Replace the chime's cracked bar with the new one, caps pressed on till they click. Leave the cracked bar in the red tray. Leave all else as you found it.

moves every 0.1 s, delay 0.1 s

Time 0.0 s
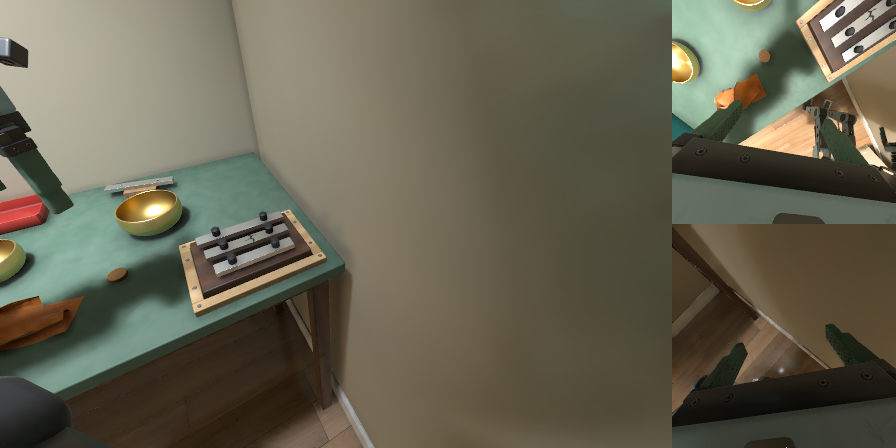C540 R553651231508571570599503486110e539584121 L405550321500600501595501468110e360525266

hold
R500498500 L500498500
R500492501e501495500 L500492499e500488497
R501485502501500500500e501489499 L500484499501500500500e500477494
R501479502e501484499 L500477500e501469493
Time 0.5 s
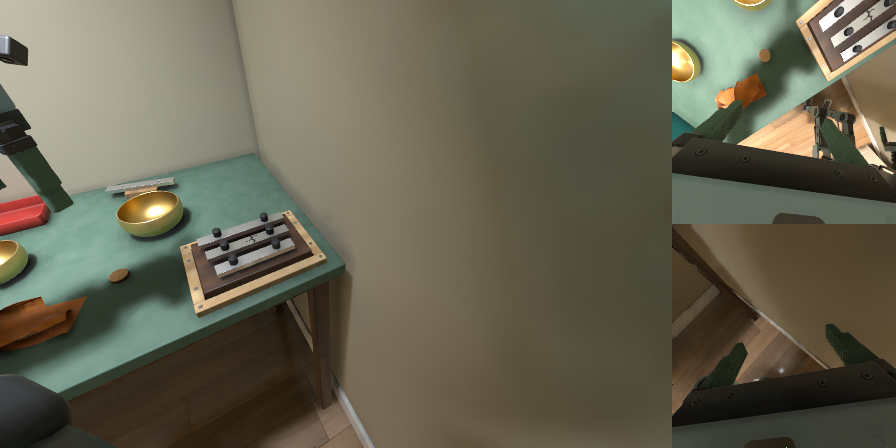C540 R554651233508570571599503486110e540585122 L405550322500600501595501468110e360523265

R501474501e501482498 L500473500e502464492
R500472501e500482497 L500472499e502464492
R500476500500500499500e500483498 L500476499e501468493
R500479500501500499500e501484498 L500478500501500499500e501469493
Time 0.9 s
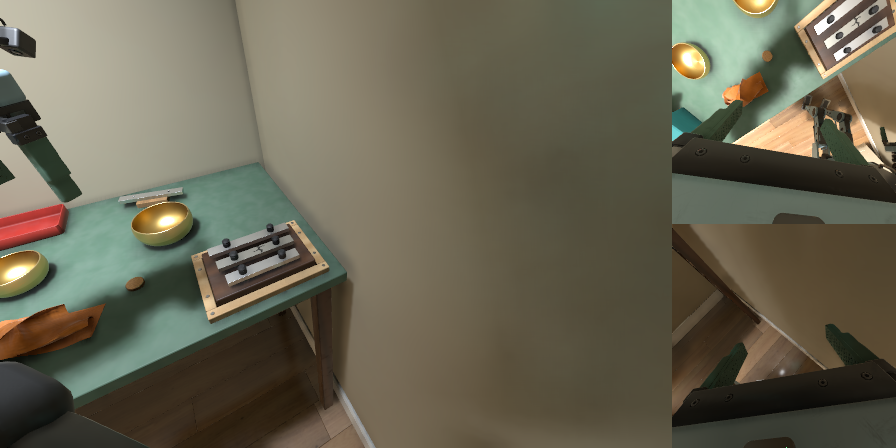C540 R555650237508570571599502486110e541589125 L406548325500600501595501468110e362521266

R500480501e501486498 L500479500e501469493
R500481501e501487498 L500480499e501469494
R500480500e501487498 L500479499e502467494
R500479499e501487497 L500479500e503465493
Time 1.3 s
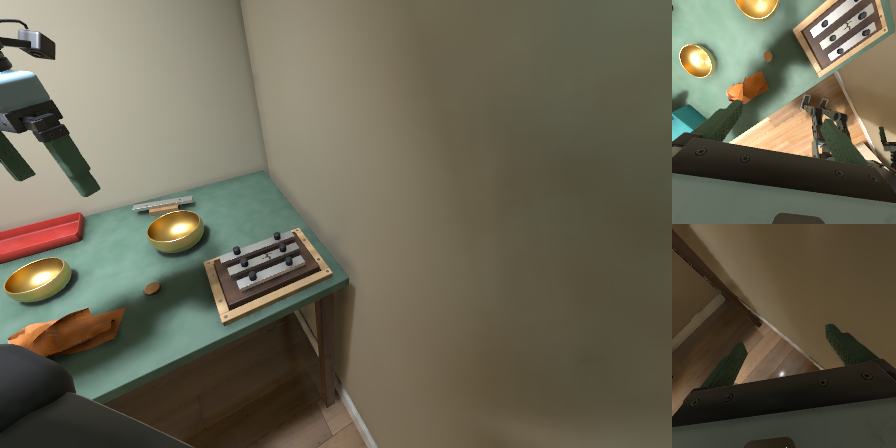C540 R557652244509569572599502486110e544593130 L408550331500600502595500468110e365516269

R499481498e501489497 L500482501e504466494
R499485498499500501500e501491498 L500487501499500500500e504469496
R499493497498500501500e501494498 L500494502499500501500e504473498
R499500497 L501501502499500501500
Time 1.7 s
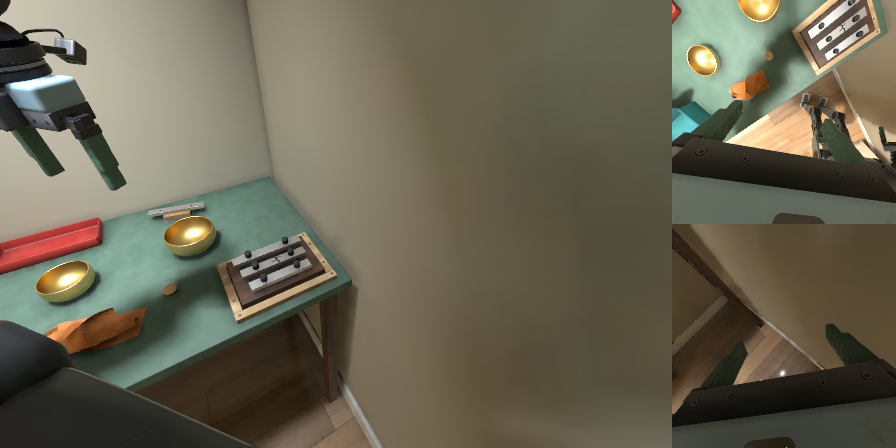C540 R560656251508570571599503486110e547600137 L411554340500600501595501467110e369512275

hold
L500501500
L499496500
R500498501500500500500
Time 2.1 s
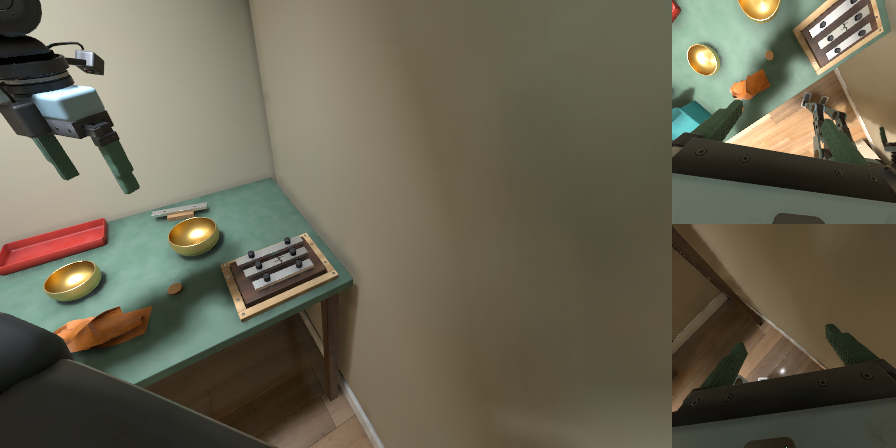C540 R560657251508571570599503486110e547600137 L411556340499600500595501468110e370512276

B500501499
B500503495
R500500500 B500508488
L499500500 B500514480
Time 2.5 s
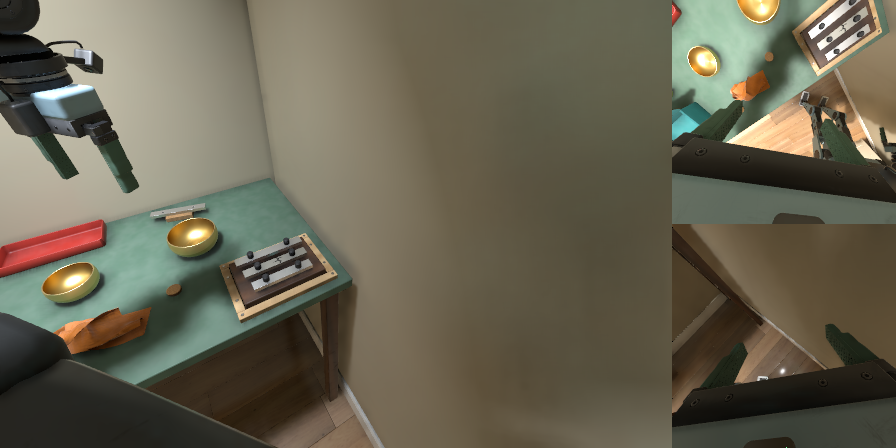C540 R559657251508571570599503486110e546600138 L411556340499600501595501468110e369512276

B500519472
B500523465
B500527460
B500530455
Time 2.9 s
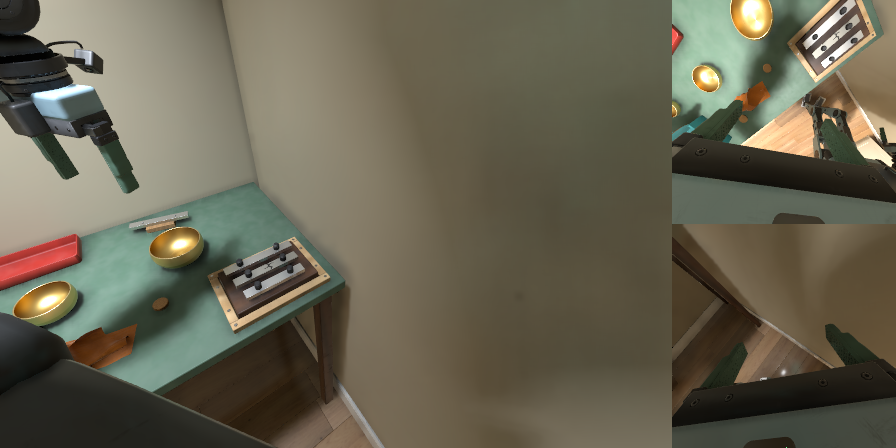C540 R560657251508571570599503486110e547600137 L411556340499600501595501468110e370512276

B501532451
B501534448
B501536446
B501536445
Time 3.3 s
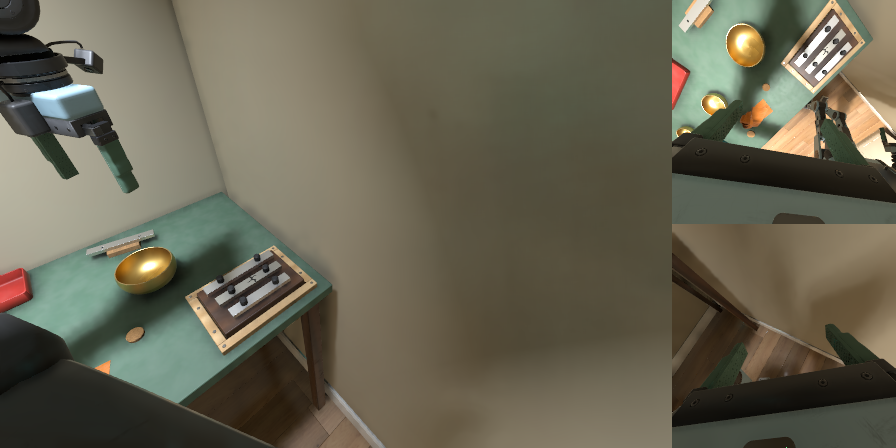C540 R560657251508571570599503486110e551600138 L411556340499600501595501468110e371512273

B501536445
B500535447
B500533450
B501530454
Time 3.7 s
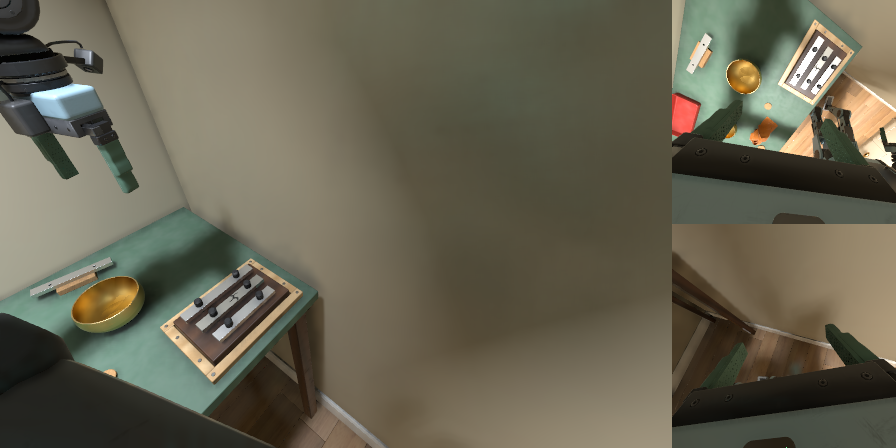C540 R560657251508571570599503486110e547600137 L411556340499600501595501468110e370512276

B501527458
B500523465
B500519471
B500515478
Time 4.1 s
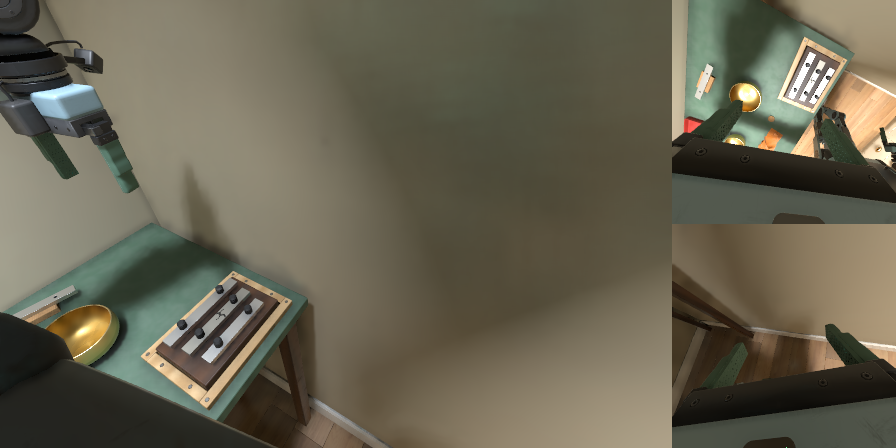C540 R560657251508571570599503486110e549600137 L411556340499600500595501468110e371512274

B500510485
B500505493
hold
hold
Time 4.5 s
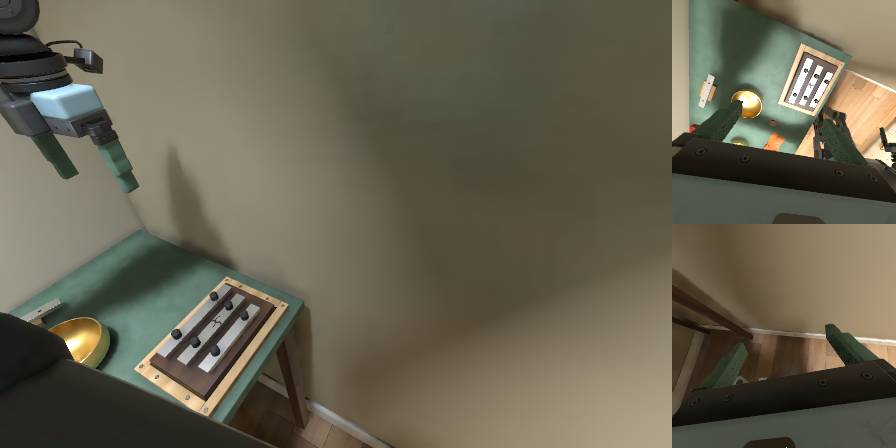C540 R560657251508571570599503486110e547600137 L411556340499600501595501468110e370512276

hold
hold
hold
hold
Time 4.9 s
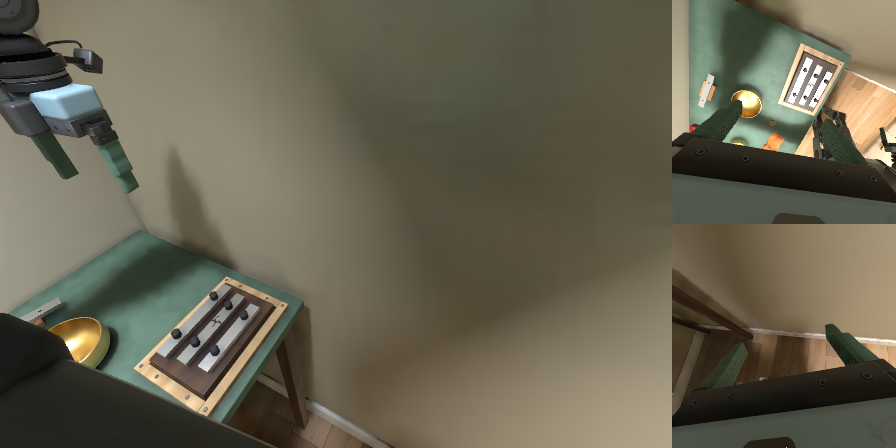C540 R560657251508571570599503486110e547600137 L411556340499600501595501468110e370512276

hold
Re504500499
Re518501499
Re530501498
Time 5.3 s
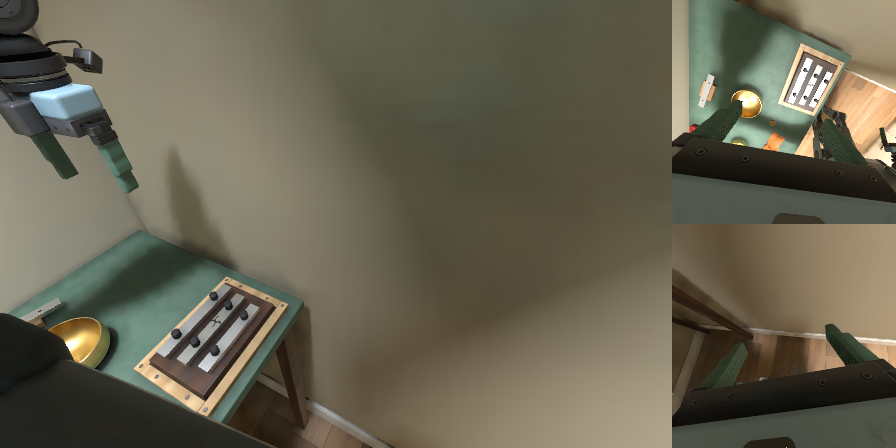C540 R560657251508571570599503486110e550600137 L411556340499600501595501468110e370512276

R500500500e533501500
Re534500500
R500501499e535500503
Re536500505
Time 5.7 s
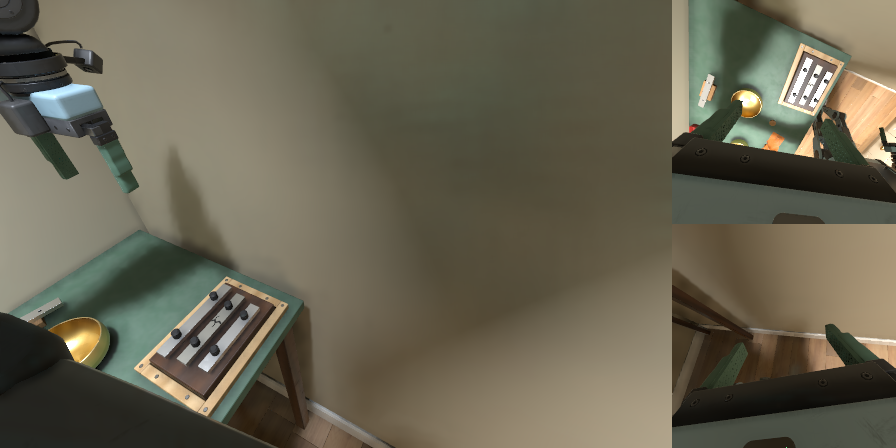C540 R560657251508570571599503486110e561600137 L411556340499600501595501468110e370512276

Re536500507
R500499501500499500460e537500510 L500500500500500500460
R501497510500497500460e533506517 L501503499500500500460
R502495522500494500460e531514525 L503508497500500500460
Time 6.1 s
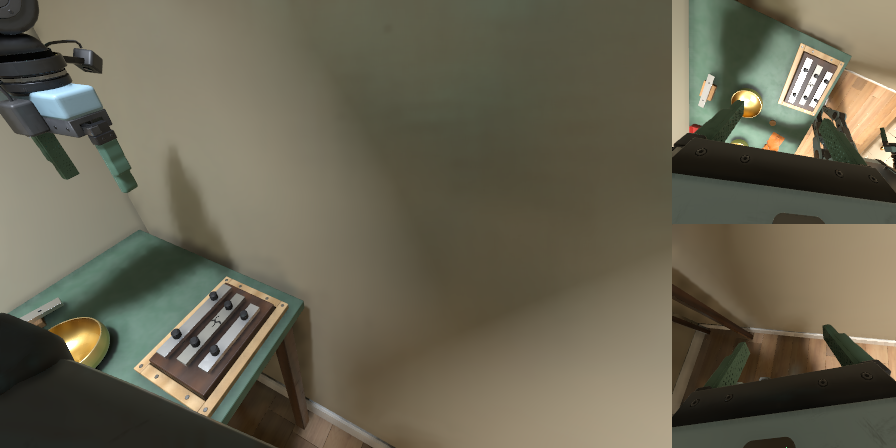C540 R560656253507570571599502488089e580601143 L412556340499600501595501468092e370512276

R502492536500490500460 L504514495500501500460
R501489546500486500460 L505518494500502500460
R497485550501484501460 L507519493500501500471
R492484549500484501460 L508524492500501500500
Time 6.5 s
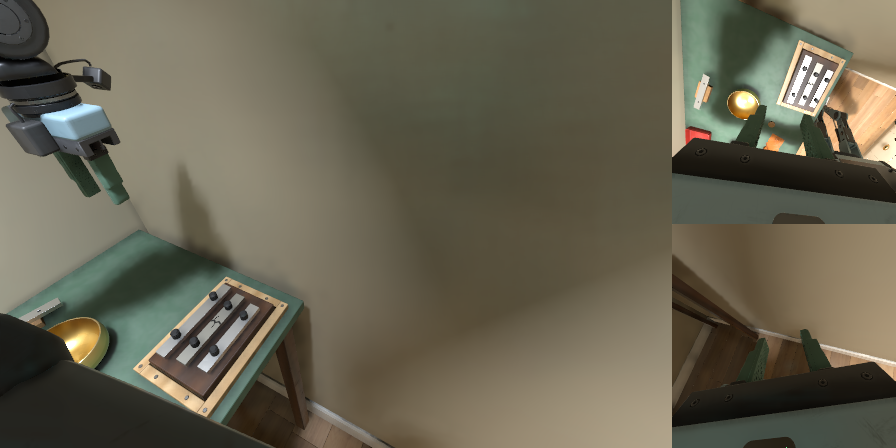C540 R560651271493570571600503507031e596610162 L414563337499600501594501466035e368516276

R481482545500485500469 L508525491500502500500
R470480539501485500500 L507526490
R460480531501484500500 L507526491500501499500
R454480523501484501500 L508525491500502499500
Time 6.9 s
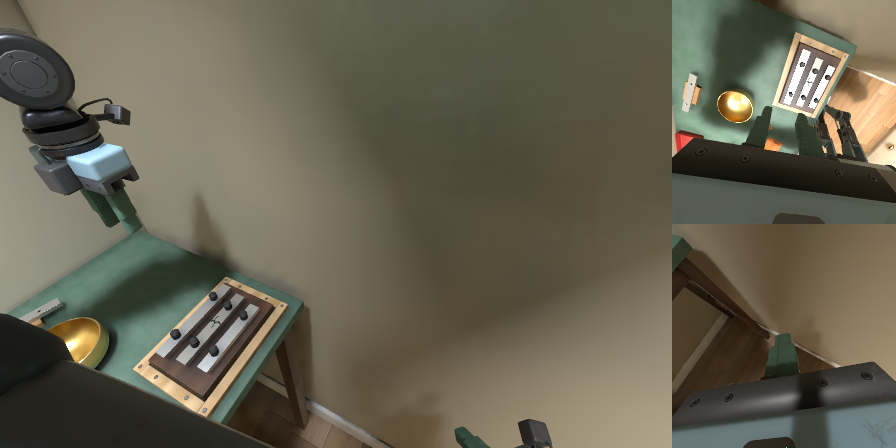C540 R548643288477570568596502529000e600618186 L417575333500600501593501464034e365522276

R452480519501485501500 L508525490
R451481517501485500500 L508525491500501500500
R450481516501485500500 L508525491500502500500
R450481516501485500500 L508525491
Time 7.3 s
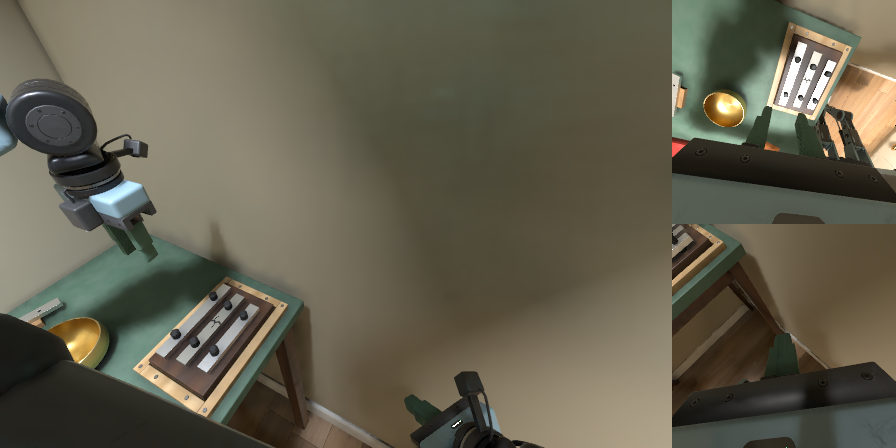C540 R529635296464569563588502548000e594623201 L420585330500600501592501462034e364526277

R451481516501485501500 L508526491499501500500
R451481516501485501500 L508526491500501500500
R451482516500485500500 L508525491500502500500
R450484515500485500500 L508525490500502499500
